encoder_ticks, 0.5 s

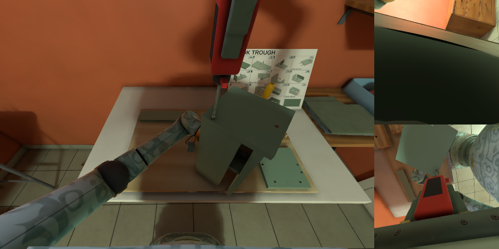R joints 141 21 -87 95 -93 127 -54, 355 -53 486, 1 2 -100, -100 1 -1, 42. L joints 47 -3 -53 65 -91 98 -27, 347 -164 166, -64 -77 0, -1 0 -100, 15. Torso joints 324. Base. Head 0 50. Camera 146 0 556, 64 0 -77, 0 -100 0
3648,2287,1055,3133,993,3490,1433,42,2586,2014,1442,2784,1016,3162,1741,15,324,0,0,2048,2050,2617

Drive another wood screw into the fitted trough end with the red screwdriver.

3631,2291,1055,3151,992,3474,1457,32,2585,2012,1443,2779,1019,3164,1736,0,324,0,0,2048,2050,2617
